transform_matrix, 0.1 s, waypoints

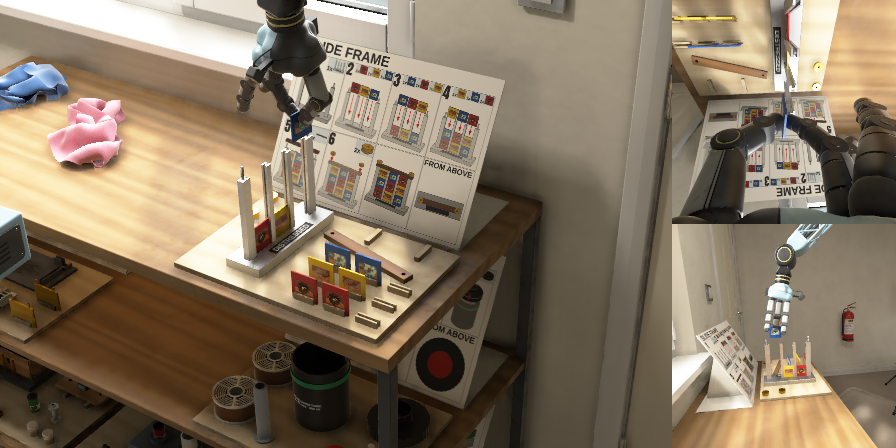R 642 -297 252, 21 4 -98, 15 99 8, 0, tips 0 -11 175, 30 99 175, 0 9 178, -30 102 174. Camera -780 -1179 1075, 73 42 -53, 48 -88 -3
matrix: -0.966 0.151 0.211 0.642 0.164 0.985 0.044 -0.297 -0.202 0.077 -0.976 0.252; gripper: 0.000; thumb: 0.000 -0.011 0.175; index: 0.030 0.099 0.175; middle: 0.000 0.009 0.178; ring: -0.030 0.102 0.174

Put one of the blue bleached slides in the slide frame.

matrix: -0.974 0.090 0.209 0.648 0.105 0.992 0.062 -0.280 -0.201 0.083 -0.976 0.246; thumb: 0.000 -0.003 0.172; index: 0.030 0.096 0.176; middle: 0.000 -0.004 0.172; ring: -0.030 0.108 0.170
